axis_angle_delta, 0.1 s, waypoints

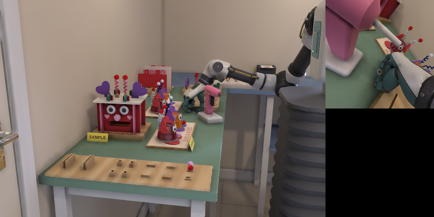R 480 -358 -3, 0 0 -100, 88 48 0, 13, tips 17 27 106, 18 67 108, 6 44 67, -10 41 60, -22 40 54. Base. Camera 343 1146 434, 17 -95 -27, -98 -18 0

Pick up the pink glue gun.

position: 0.1 0.0 0.0; gripper: 1.5; thumb: -0.1 -0.2 0.0; index: 0.0 0.1 0.0; middle: 0.0 0.0 0.6; ring: 0.0 -0.1 0.4; little: 0.0 0.0 0.1
base: 0.0 0.0 0.0
